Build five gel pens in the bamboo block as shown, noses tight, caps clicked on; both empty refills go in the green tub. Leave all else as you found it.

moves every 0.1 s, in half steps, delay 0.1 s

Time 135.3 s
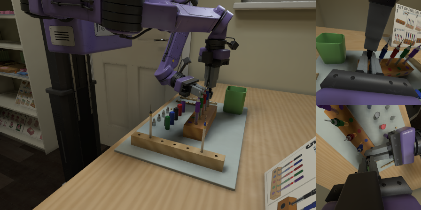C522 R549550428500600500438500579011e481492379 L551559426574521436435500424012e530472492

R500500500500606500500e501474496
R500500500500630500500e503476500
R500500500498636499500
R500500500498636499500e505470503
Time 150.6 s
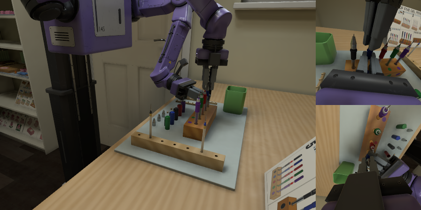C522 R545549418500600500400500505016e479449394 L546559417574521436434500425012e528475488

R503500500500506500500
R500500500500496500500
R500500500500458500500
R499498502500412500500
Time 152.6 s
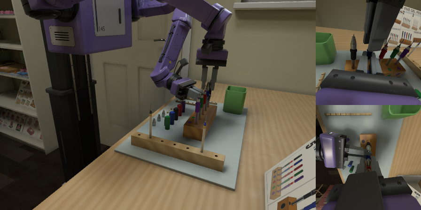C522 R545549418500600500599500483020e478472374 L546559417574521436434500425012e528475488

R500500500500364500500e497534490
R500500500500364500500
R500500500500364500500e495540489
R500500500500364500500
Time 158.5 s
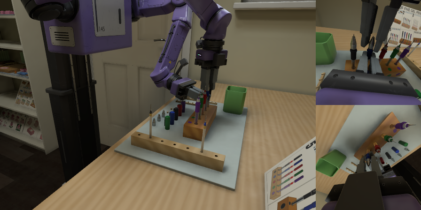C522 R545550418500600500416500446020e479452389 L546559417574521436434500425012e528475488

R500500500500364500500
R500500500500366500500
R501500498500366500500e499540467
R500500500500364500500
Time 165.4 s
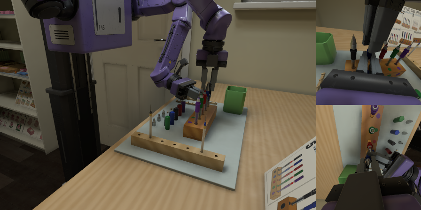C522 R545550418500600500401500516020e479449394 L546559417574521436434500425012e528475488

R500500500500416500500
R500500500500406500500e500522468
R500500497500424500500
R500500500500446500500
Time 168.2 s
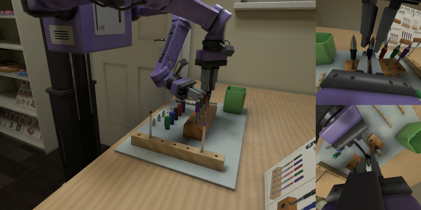C522 R545550419500600500585500553020e477477372 L546559417574521436434500425012e528475488

R501500498500422500500e497522493
R500500500500444500500
R500502500500454500500
R500502500498456499500
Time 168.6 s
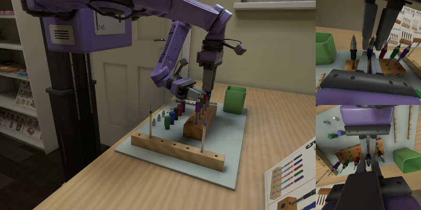C522 R545550418499600500550500587020e477481371 L546559417574521436434500425012e528475488

R500500500501452498500
R500500500501428498500e495520494
R500500500500400500500
R500500500500396500500e497526498
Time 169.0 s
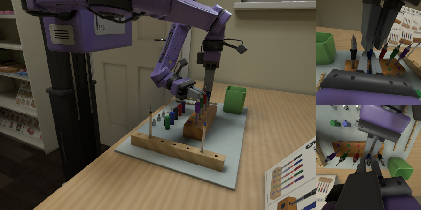C522 R545550418500600500516500599020e477483371 L546559417574521436434500425012e528475488

R499500502500412500500
R500500500500446500500
hold
R500500500
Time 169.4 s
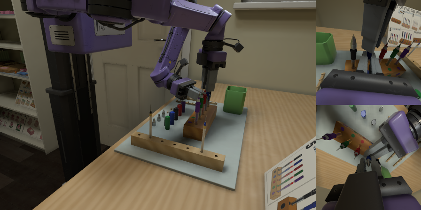C522 R545550418500600500467500594020e476487371 L546559417574521436434500425012e528475488

hold
R500500500500500500500
R500500500
hold
R500500500500500500480
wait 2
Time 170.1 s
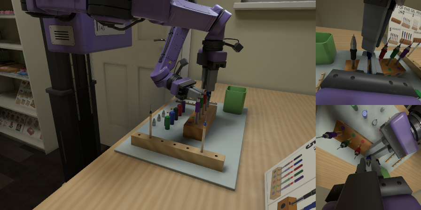C522 R545550418500600500466500594011e476487371 L546559417574521436434500425012e528475488

hold
R500500500500506500500
R500500500500542500500e500496500
R500500500500586500500
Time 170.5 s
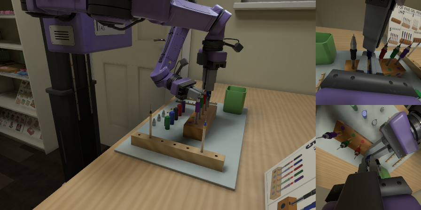C522 R545550418500600500468500595011e476487371 L546559417574521436434500425012e528475488

R500500500500622500500e502478501
R500500500500634500500
R500500500500636500500e504470505
R500500500500636500500
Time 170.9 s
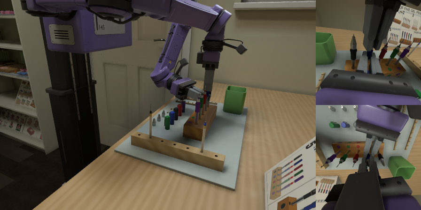C522 R545550418500600500538500593011e477483371 L546559417574521436434500425012e528475488

R500500500499636502500e503468507
R500500500499636502500
R500500500499636502500e503470510
R500500500500636500500
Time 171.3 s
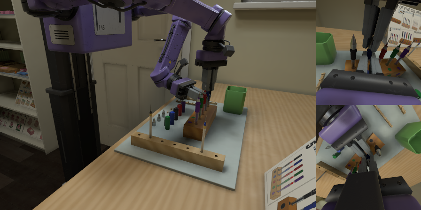C522 R545550418500600500594500534011e477477372 L546559417574521436434500425012e528475488

R500500500500636500500e501472508
R500500500500636500500
R500500500500636500500
R500500500500636500500e504464518
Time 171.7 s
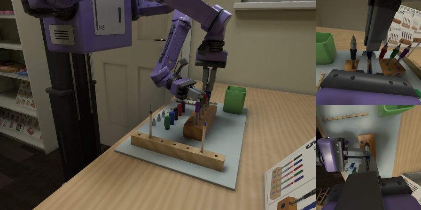C522 R545550418500600500588500453011e478472374 L546559417574521436434500425012e528475488

R499500502500636500500
R499500502500636500500e503468520
R499500502500636500500
R500500500502636501500
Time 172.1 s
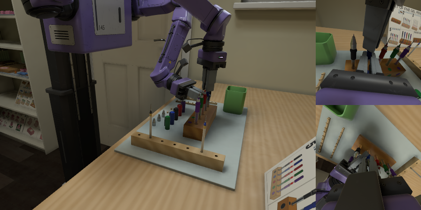C522 R545550418501600500525500403011e478465377 L546559417574521436434500425012e528475488

R500500500502636501500e504464530
R500500500500632500500
R500500500498458499500
L500500500
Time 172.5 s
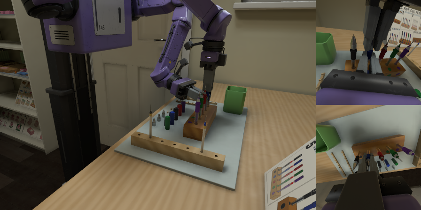C522 R545550418500600500447500415012e479458382 L546559417573521435434500425012e528475488

hold
hold
hold
R502500501500538500500e501494506
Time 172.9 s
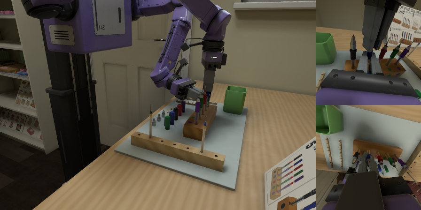C522 R545550418501600500492500400012e479460380 L546559417574521436434500424012e528475488

R500500500500578500500
R500500500500608500500
R500500500500612500500e502470528
R500500500500612500500
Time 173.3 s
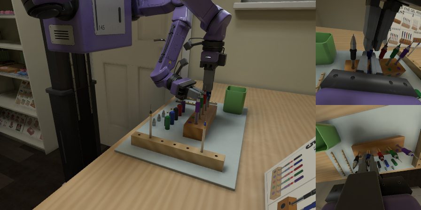C522 R545550418500600500449500414012e479458383 L546559417574521436434500425012e528475488

R500500500500610500500e502476528
R500500500500594500500
R500500500500574500500
R500500500500544500500
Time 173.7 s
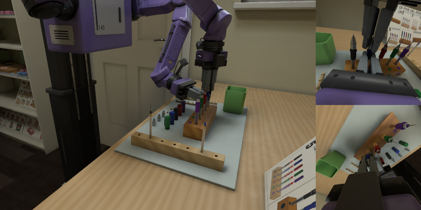C522 R545550418500600500408500461012e479453388 L546559417573521435434500425012e528475488

R500500500500520500510 L500500500500500500512
R500500500500506500509
hold
hold
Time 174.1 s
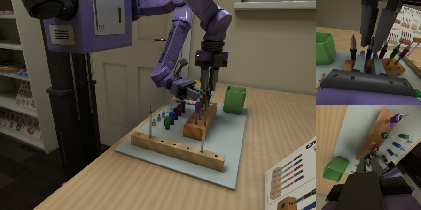C522 R545550418500600500403500474021e479452390 L546559417573521435434500425024e528475488

hold
hold
R500490500499480502500 L484496516
R500478500499456502500e494504481 L470494532
R500462500500424500500 L470488567
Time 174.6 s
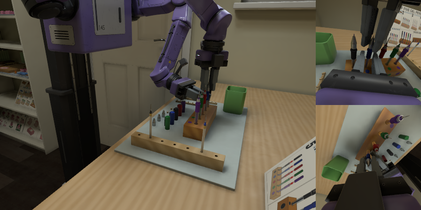C522 R545550418500600500405500468021e479452390 L545559418573521435434500425024e528474488

R494452501500400500500 L487486591
R483446503500386500500e479496458 L515486609
R468448507500382500500e473494451 L537488610e515464545
R449468510502382501500e469500446 L541490591e514470539
